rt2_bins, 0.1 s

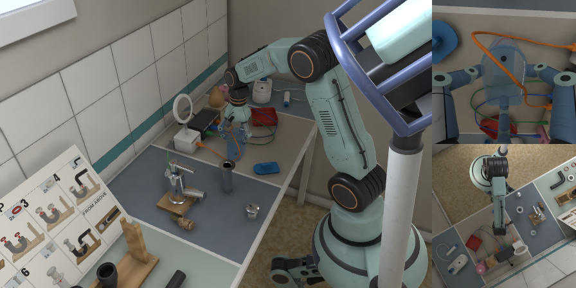R 338 -289 81, 1 1 -100, 71 -71 1, 64, tips 0 -40 143, 34 20 142, -35 21 144. Base. Camera 198 724 855, 17 -77 -62, -98 -19 -3

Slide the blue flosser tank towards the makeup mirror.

0 128 128 128 128 128 128 129 128 126 128 130 129 129 126 129 127 128 128 128
